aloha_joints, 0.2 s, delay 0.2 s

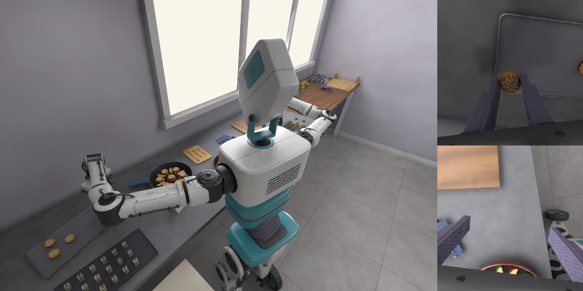R joints 87 80 -72 108 -86 105 126, 389 -423 1038, 1 0 -100, -99 13 -1, 128. L joints 87 77 -89 77 78 -77 -135, 488 610 950, 20 20 -96, -68 73 1, 33. Torso joints 390. Base. Camera -372 480 1718, 69 -45 -57, -55 -84 0
[1.514, 1.349, -1.550, 1.352, 1.359, -1.337, -2.361, 0.26, 1.527, 1.395, -1.255, 1.880, -1.496, 1.825, 2.193, 1.00, 0.390, 0.000, 0.000, 0.000]

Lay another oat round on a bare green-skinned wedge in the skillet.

[1.481, 1.355, -1.513, 1.739, 1.307, -1.407, -2.107, 0.24, 1.527, 1.396, -1.255, 1.880, -1.496, 1.825, 2.192, 1.00, 0.390, 0.000, 0.000, 0.000]
